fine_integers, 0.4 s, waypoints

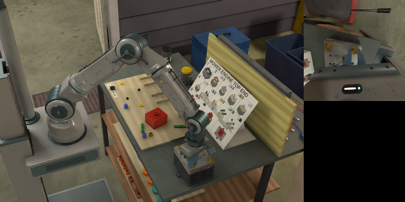R 490 -332 833, -1 0 -100, -95 -32 1, 16. Base. Camera -27 -1170 1926, 29 72 -62, 93 -38 0
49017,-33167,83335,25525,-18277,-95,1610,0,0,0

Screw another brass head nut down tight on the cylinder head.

49155,-33267,83433,14190,-28036,53,9,7,0,7
